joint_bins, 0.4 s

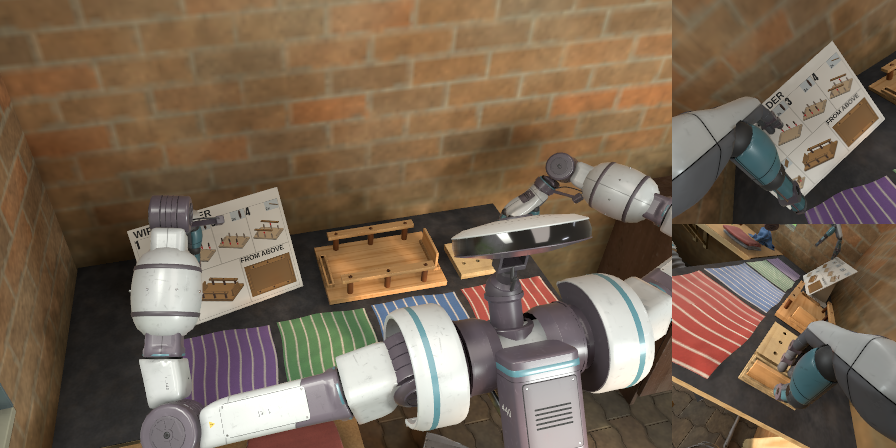R joints 118 71 -83 104 122 -72 -64, 651 -316 68, 0 3 -100, -3 100 3, 22, tips 21 36 153, 30 79 154, 6 79 155. L joints 40 74 32 109 77 -93 10, 593 613 247, 0 0 -100, -100 0 0, 119, tips 21 14 152, 30 -130 154, 6 -130 154. Torso joints 295. Base. Camera -582 509 1261, 76 -17 -63, -22 -97 -1

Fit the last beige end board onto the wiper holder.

126 128 128 128 127 129 127 48 128 128 128 128 128 128 128 128 128 128 128 128 128 128 128 128 255 128 128 128 128 128 128 128 128 128 128 128 128 128
